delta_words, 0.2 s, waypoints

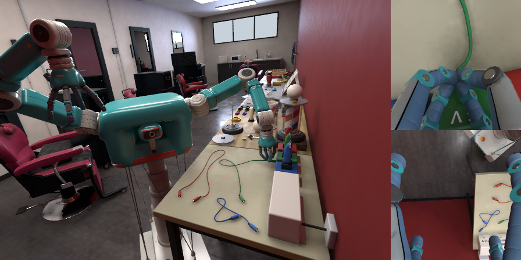R -370 135 570, 0 100 0, 95 0 31, 126, tips 0 -73 123, 72 0 123, 0 72 123, -72 0 123. L 320 534 865, 8 99 -8, -1 9 100, 7, tips 0 9 122, 6 0 121, 0 -11 124, -6 0 123. Base. Camera 574, -4 37 93, 100 9 0

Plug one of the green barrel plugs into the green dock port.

R right 3 near 2 tipaway 0 L right 10 up 1 near 5 tipnear 1 tipright 1 close 7t500497499i496500498m500512495r507500496 B500500500
